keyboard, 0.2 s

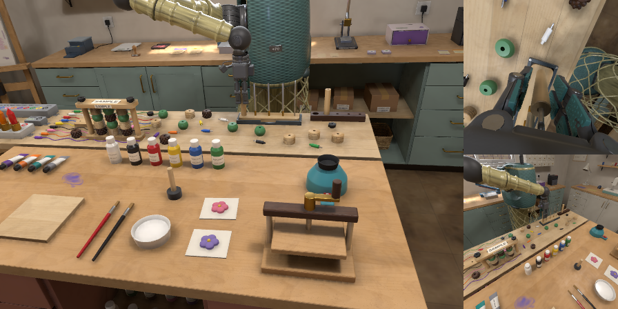R 6 524 1323, 0 100 0, 19 0 98, 40. Base. Camera 1467, -4 51 86, 100 7 0

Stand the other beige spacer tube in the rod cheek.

-
